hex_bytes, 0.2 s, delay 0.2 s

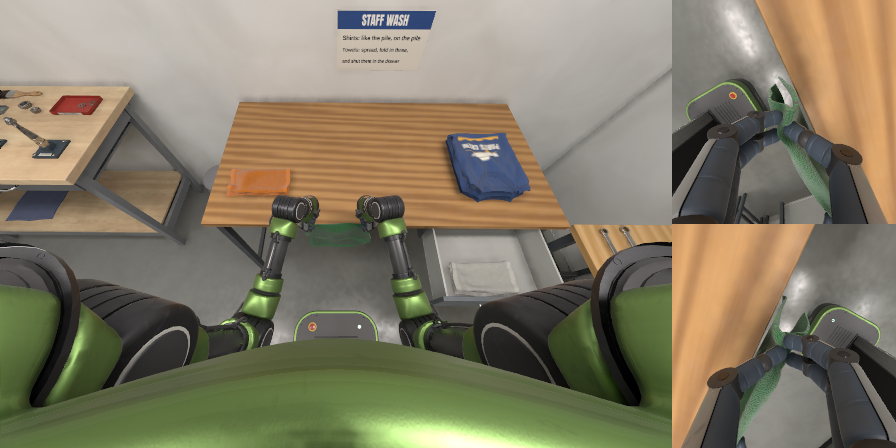R 109 772 393, 0 100 2, 52 2 -85, 0, tips 0 -6 142, 12 8 144, -12 8 145. L -96 773 394, 0 100 3, 53 -3 84, 1, tips 0 8 143, 12 -9 145, -12 -10 145. Base. Head 0 63. Camera 1663, 0 89 45, 100 0 0

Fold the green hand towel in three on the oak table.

89E6F882F7DA7F1841FFF80080080080080080080080080089C90E82A80D7FD7CDFF6800800800800800800800800800800800800800800
